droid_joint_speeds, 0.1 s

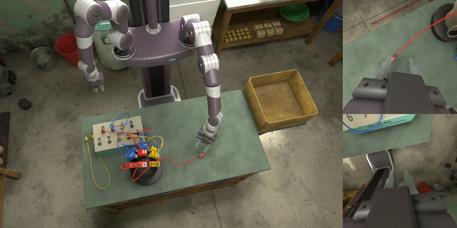R joints 51 -6 49 120 0 17 -50, 209 -369 251, 0 0 -100, 0 -100 0, 26. L joints 2 56 36 47 49 26 -82, 635 131 137, 37 -32 -87, -63 -77 2, 43. Torso joints 848. Base. Camera 969 -120 1446, -40 9 -91, 21 98 1

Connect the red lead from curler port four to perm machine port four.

[0.01, 0.00, 0.00, 0.00, 0.00, 0.00, -0.01, 0.72, 0.12, 0.93, -0.27, -0.68, 0.07, 0.04, -0.25, 0.54, 0.000, 0.000, 0.000, 0.00]
